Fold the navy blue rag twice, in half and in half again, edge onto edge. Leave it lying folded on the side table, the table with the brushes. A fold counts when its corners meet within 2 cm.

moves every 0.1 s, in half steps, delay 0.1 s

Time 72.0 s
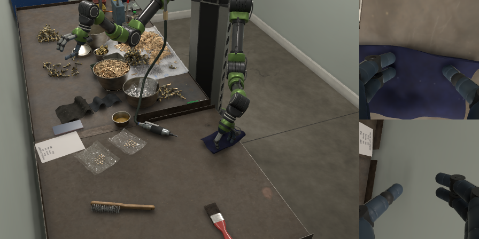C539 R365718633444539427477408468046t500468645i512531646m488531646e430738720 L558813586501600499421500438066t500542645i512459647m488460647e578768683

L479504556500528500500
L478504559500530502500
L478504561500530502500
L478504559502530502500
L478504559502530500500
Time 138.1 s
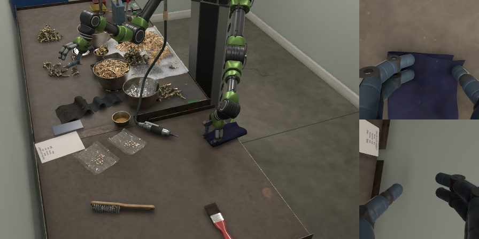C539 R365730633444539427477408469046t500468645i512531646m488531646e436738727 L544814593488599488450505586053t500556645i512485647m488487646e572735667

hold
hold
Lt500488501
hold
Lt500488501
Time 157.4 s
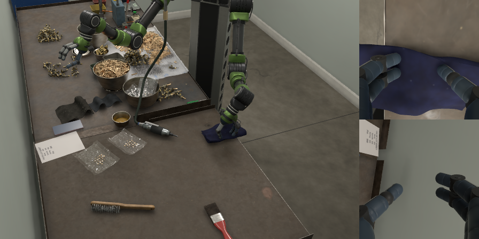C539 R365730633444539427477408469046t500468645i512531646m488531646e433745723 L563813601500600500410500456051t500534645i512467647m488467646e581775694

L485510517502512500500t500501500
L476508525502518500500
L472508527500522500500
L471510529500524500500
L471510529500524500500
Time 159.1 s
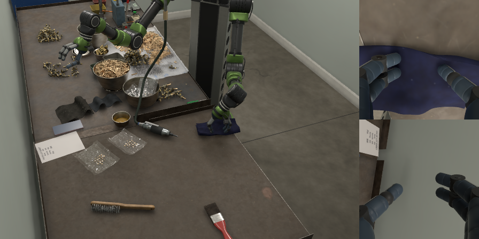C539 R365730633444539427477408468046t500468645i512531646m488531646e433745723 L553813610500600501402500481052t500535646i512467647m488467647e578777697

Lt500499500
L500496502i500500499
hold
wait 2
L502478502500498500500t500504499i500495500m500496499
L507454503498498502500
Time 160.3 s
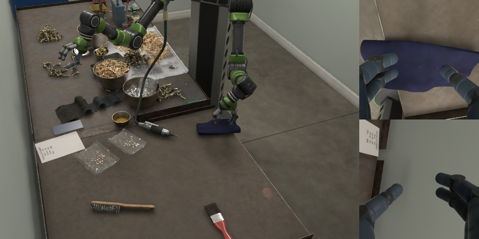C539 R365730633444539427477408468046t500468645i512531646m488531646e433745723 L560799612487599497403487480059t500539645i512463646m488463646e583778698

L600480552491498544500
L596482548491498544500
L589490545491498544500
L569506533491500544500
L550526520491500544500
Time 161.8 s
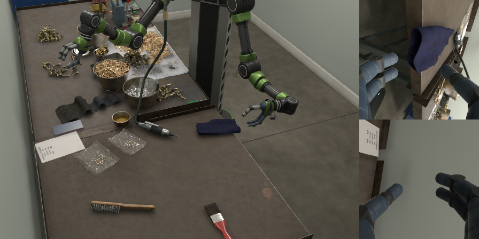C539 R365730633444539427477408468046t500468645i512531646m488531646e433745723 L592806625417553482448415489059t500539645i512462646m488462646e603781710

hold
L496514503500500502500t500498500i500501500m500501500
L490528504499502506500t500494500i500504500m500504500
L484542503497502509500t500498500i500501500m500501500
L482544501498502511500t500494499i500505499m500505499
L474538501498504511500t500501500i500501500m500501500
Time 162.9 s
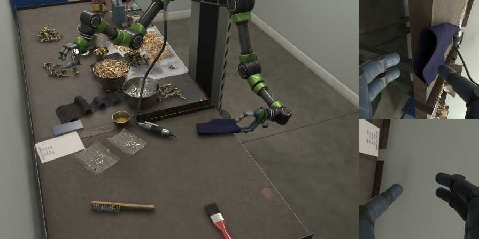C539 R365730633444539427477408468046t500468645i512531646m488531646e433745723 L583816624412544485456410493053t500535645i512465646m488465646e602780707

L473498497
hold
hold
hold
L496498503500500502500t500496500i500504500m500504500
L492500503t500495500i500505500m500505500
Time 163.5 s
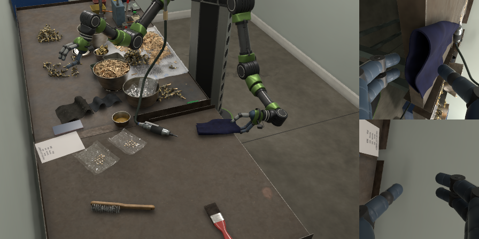C539 R365730633444539427477408468046t500468645i512531646m488531646e433745723 L578817623411544488456410494053t500535645i512465646m488465646e600780706

L490500502i500505500m500505500
L490498502t500495500i500505500m500505500
Lt500495500i500505500m500505500
Li500505500m500505500
Lt500496500i500505500m500505500
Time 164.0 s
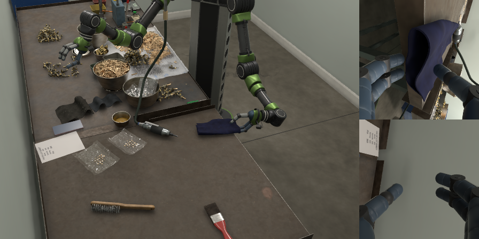C539 R365730633444539427477408468046t500468645i512531646m488531646e433745723 L576817624411544488457410494039t500528645i512472646m488472646e599780706

Lt500496500i500505500m500505500
Lt500496500i500505500m500505500
Lt500496500i500505500m500505500
Lt500496500i500505500m500505500
Lt500496500i500505500m500505500
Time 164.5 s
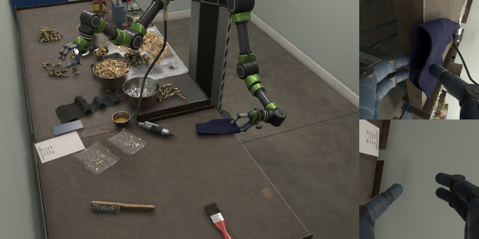C539 R365730633444539427477408468046t500468645i512531646m488531646e433745723 L576817624411544488457410494026t500522645i512480646m488479646e599780706

Lt500496500i500505500m500505500
Lt500496500i500505500m500505500
Lt500496500i500505500m500505500
Lt500496500i500505500m500505500
Lt500496500i500505500m500505500
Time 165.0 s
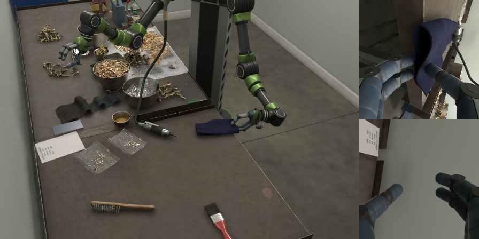C539 R365730633444539427477408468046t500468645i512531646m488531646e433745723 L576817624411544488457410494012t500516645i512487647m488487647e599780706

Lt500496500i500505500m500505500
Lt500496500i500505500m500505500
Lt500496500i500505500m500505500
Lt500495500i500506500m500506500
Lt500494500i500506500m500506500
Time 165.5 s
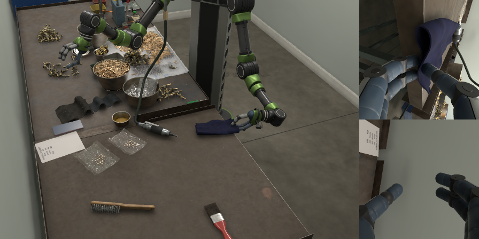C539 R365730633444539427477408468046t500468645i512531646m488531646e433745723 L576817624411544488457410494002t500512646i512493647m488493647e599780706

Lt500497499i500503499m500503499
Lt500488495i500510496m500510496
Lt500481490i500516492m500516492
L498494500499500494500t500476488i500519491m500519491
L496486501502500486500i500519491
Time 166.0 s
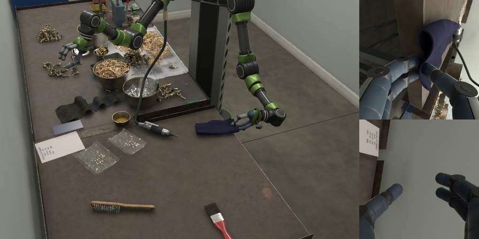C539 R365730633444539427477408468046t500468645i512531646m488531646e433745723 L576817624411544488457410494000t500510646i512495648m488495647e599780706

L492476501503500473500t500478489i500518491
L488468500504500465500
L486464500505500459500
L486464498507500456500
L486468500506500454500
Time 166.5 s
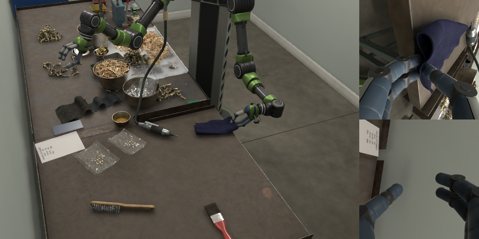C539 R365730633444539427477408468046t500468645i512531646m488531646e433745723 L574812623424564489437423492000t500510646i512495648m488496647e596782710

L486474498506500454500
L484480499506500454500
L484482499506498454500
L484484499506500454500
L484484501507500456500
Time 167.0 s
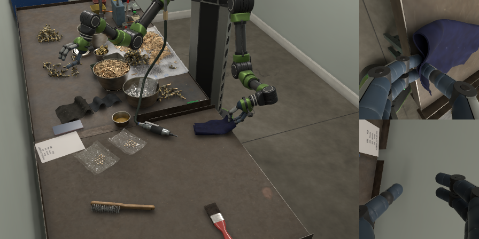C539 R365730633444539427477408468046t500468645i512531646m488531646e433745723 L571807623451587493414450488000t500509646i512495648m488495648e592783711

L482484499507500456500
L482484499506500454500
L482484499506500454500
L484484499506500454500
L484488499506500454500
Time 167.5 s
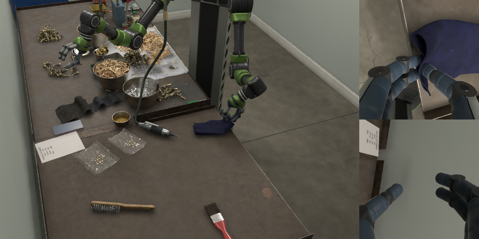C539 R365730633444539427477408468046t500468645i512531646m488531646e433745723 L568805622483599498402483486000t500509646i512495648m488495648e587782708

L484490499506500454500
L484494501506500454500
L484496501506500454500
L484496501504500455500
L484498501500500455500
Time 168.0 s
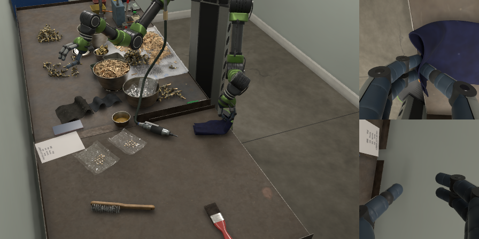C539 R365730633444539427477408468046t500468645i512531646m488531646e433745723 L565803622518598503403518486000t500509645i512495648m488495648e580780703

L486498500498500456500
L486498500498498456500
L486498500499498460500
L488498500500498465500
L492498499502500475500
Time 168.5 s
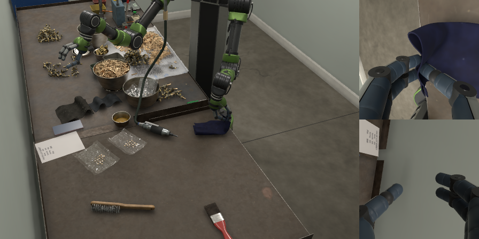C539 R365730633444539427477408468046t500468645i512531646m488531646e433745723 L562803622549587503414549485000t500509645i512495648m488495648e572778701

hold
hold
hold
L500500502498500498500
L496500503498500490500
L490502502499498482500
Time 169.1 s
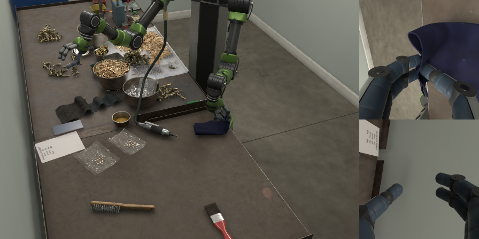C539 R365730633444539427477408468046t500468645i512531646m488531646e433745723 L562803622556583503418556486000t500508645i512495648m488495648e569778700

L486502500499498472500
L484504499500498467500
L481504497504498463500
L479504498508498462500
L475506498512498461500
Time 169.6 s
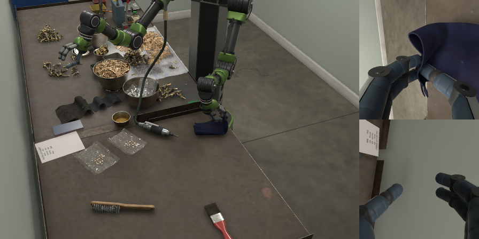C539 R365730633444539427477408468046t500468645i512531646m488531646e433745723 L559804621571570505431571485000t500508645i512495648m488495648e564776698

L469506497514498463500
L455504496513498471500
L444502494511500482500
L440502492507500491500
L448502493503500495500
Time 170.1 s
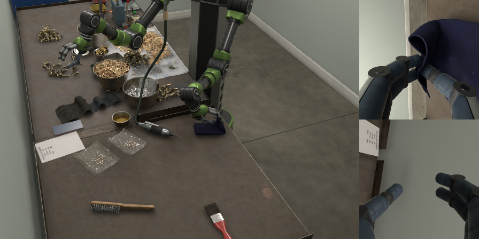C539 R365730633444539427477408468046t500468645i512531646m488531646e433745723 L551804620586549512452587492000t500508645i512495648m488495648e554768691

L465502498
L486500500
hold
hold
hold
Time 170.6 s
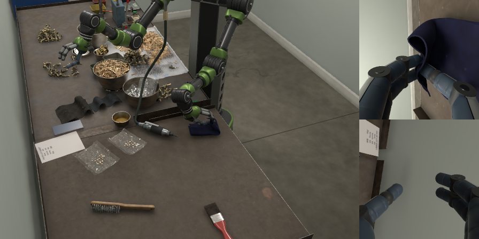C539 R365730633444539427477408468046t500468645i512531646m488531646e433745723 L544805619588547512454588493000t500508645i512495648m488495648e549763688

hold
hold
L502500502
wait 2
L498504498498500513500
L491510497496500525500
L481512495497500527500
L470510493498500521500
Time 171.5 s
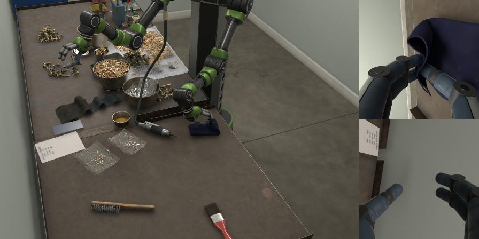C539 R365730633444539427476408468046t500468645i512531646m488531646e433745723 L543807619583554512446584492000t500508645i512495648m488495648e550764688

L464506492498500513500
L464504492497500509500
L475502496
hold
hold
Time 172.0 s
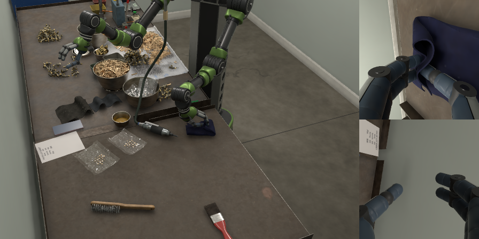C539 R365730633444539427476408468046t500468645i512531646m488531646e433745723 L536808617578561511440579491000t500508645i512495648m488495648e548762687

hold
L502498502
L500498502
L488494500501500504500
L471488499501500508500
L457488495500500510500
L450492494499502508500
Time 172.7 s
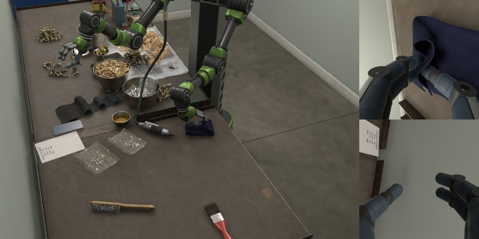C539 R365730633444539427477408468046t500468645i512531646m488531646e433745723 L533808617577563511438578491000t500508645i512495648m488495648e547761686

L452494494499500508500
L457496495499500506500
L471498497
hold
hold
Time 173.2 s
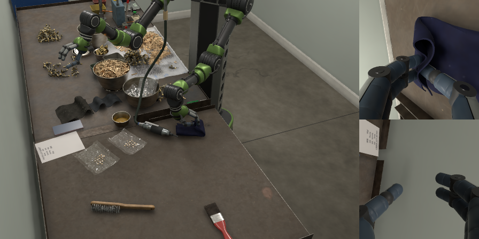C539 R365730633444539427476408468046t500468645i512531646m488531646e433745723 L523807615574567511434575491000t500508645i512495648m488495648e542755683

L502498502
hold
L505498503500502500500
L513498506500510500500
L524500508498518500500
L532500511498526502500
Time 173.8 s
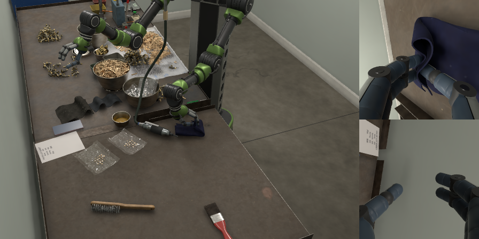C539 R365730633444539427476408468046t500468645i512531646m488531646e433745723 L523807616574567508434574493000t500508645i512495648m488495648e542756684

L537500512498532502500
L535500512500534500500
L530500511500536498500
L524500512500536498500
L519500513500536500500
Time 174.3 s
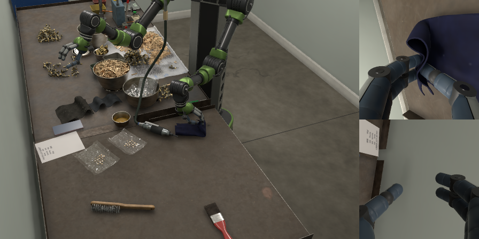C539 R365730633444539427477408468046t500468645i512531646m488531646e433745723 L530807617573567489433574509000t500508645i512495648m488495648e549767692

L517500513500534500500
L516500511500534500500
L518500511500534498500
L518500511500534498500
L519500513500534500500
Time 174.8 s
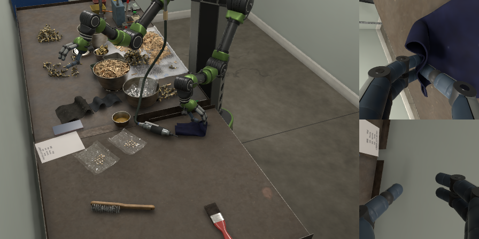C539 R365730633444539427477408468046t500468645i512531646m488531646e433745723 L534807619568567470438574527000t500508645i512495648m488495648e554774701

L517500513500536500500
L517500513500536500500
L515500514500534500500
L513500514500534500500
L509498515500534500500
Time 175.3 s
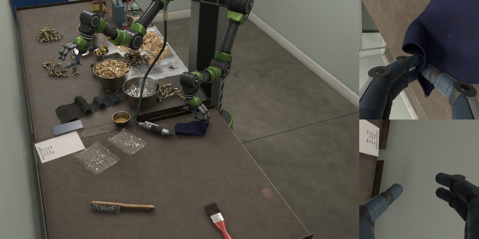C539 R365730633444539427477408468046t500468645i512531646m488531646e433745723 L536807621557567453447574542000t500508645i512495648m488495648e560780709

L507498515500536498500
L507500515500534498500
L507500515500534500500
L507500515500534500500
L507498515500536500500
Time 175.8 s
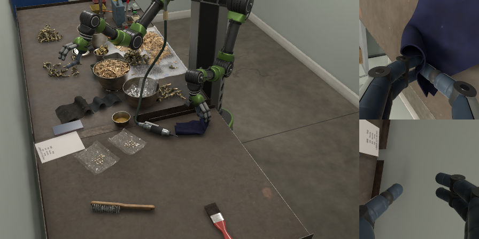C539 R365730633444539427477408468046t500468645i512531646m488531646e433745723 L537807624543567439461574554000t500508645i512495648m488495648e565784716

L507498515500534500500
L506498513500532500500
L506500511500528500500
L505500507500518500500
hold
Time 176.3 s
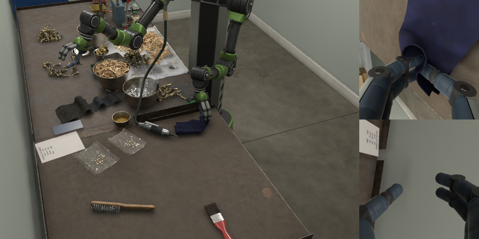C539 R365730633444539427477408468046t500468645i512531646m488531646e433745723 L538807627527567431475574562000t500508645i512495648m488496648e570786723

hold
hold
L500498498500490502500
L497496492502478502500
L494496489505466503500
L494496487507458505500
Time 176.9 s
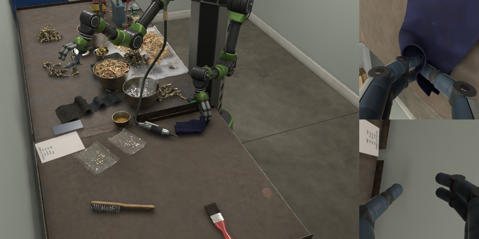C539 R365730633444539427477408468046t500468645i512531646m488531646e433745723 L538807626528568432473574562000t500508645i512495648m488496648e570786723

L494496487507456505500
L496494487507456505500
L495496485507456505500
L495496485507456507500
L498496486508458509500
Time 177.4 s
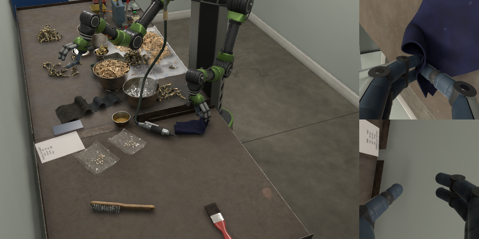C539 R365730633444539427477408468046t500468645i512531646m488531646e433745723 L537807623546572448452570553000t500508645i512495648m488495648e563782713

L498494486506458513500
L498494488507460515500
L500494488507460519500
L500494488507462519500
L500494488508460521500
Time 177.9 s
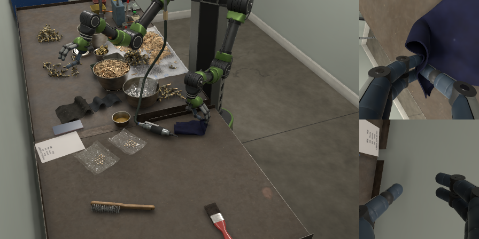C539 R365730633444539427477408468046t500468645i512531646m488531646e433745723 L536806621553579469431561538000t500508645i512496648m488495648e560777703

L500494488507460519500
L502494487508460521500
L502494487506462521500
L502494489506462521500
L505494491504464524500
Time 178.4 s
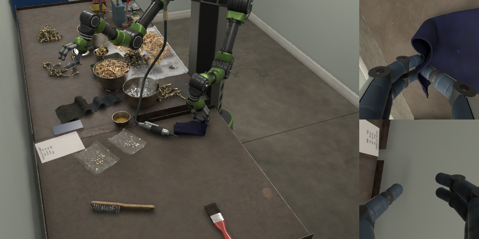C539 R365730633444539427477408468046t500468645i512531646m488531646e433745723 L536805618546588489414548517000t500508645i512496648m488495648e560774696

L508494490503466528500
L511496492499466531500
L511496494499468531500
L511496494497470529500
L511496494498474525500
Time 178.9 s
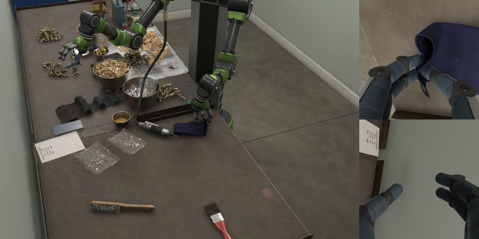C539 R365730633444539427477408468046t500468645i512531646m488531646e433745723 L537805616529596501404529493000t500508645i512496648m488495648e565774694

L508496499499482516500
hold
L500498502
hold
hold
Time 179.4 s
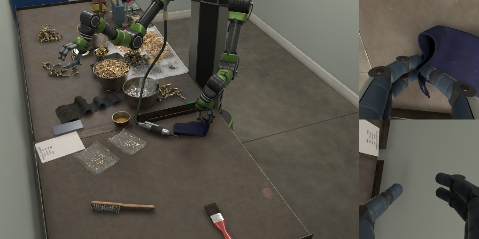C539 R365730633444539427477408468046t500468645i512531646m488531646e433745723 L537804615517598503403518481000t500508645i512496648m488495648e568775695

hold
L510500500498504511500
L520500501498510521500
L531500503495514531500
L537500504496514535500
L549502504496512533500
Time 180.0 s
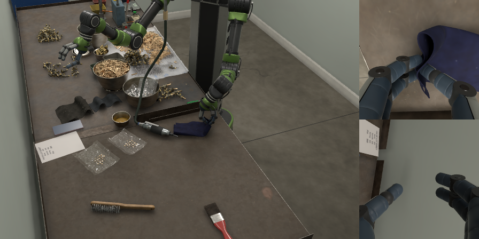C539 R365730633444539427477408468046t500468645i512531646m488531646e433745723 L540804615505600501401505487000t500508645i512496648m488495648e572776697

L560500504497508527500
L568502504499506518500
L570500506500504512500
L572500506500502510500
L572500506500500510500
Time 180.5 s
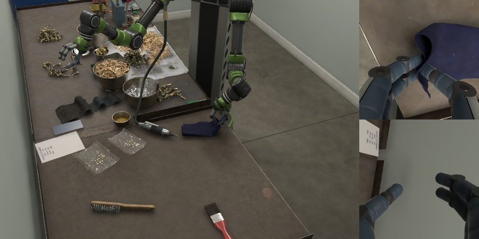C539 R365730633444539427477408468046t500468645i512531646m488531646e433745723 L553805616488599499401488493000t500508645i512496648m488495648e580779700

L572500506500500510500
L572500506500500510500
L572500506499502508500
L570500504499502508500
L564500505499500508500
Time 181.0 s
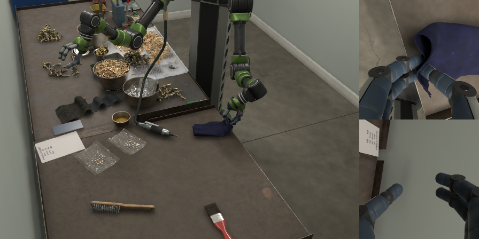C539 R365730633444539427477408468046t500468645i512531646m488531646e433745723 L569805617480598499402480493000t500508645i512496648m488495648e587779701

L556500505499500508500
L535498504
hold
L504498501
hold
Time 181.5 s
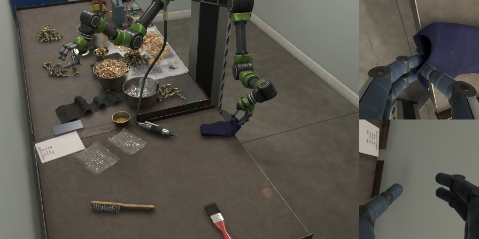C539 R365730633444539427477408468046t500468645i512531646m488531646e433745723 L578805617476597498403476494000t500508645i512496648m488495648e592779701

hold
hold
hold
L498498502
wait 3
L507500503498500511500
L515502504498500523500
L523506504498500533500
L525506502498500537500
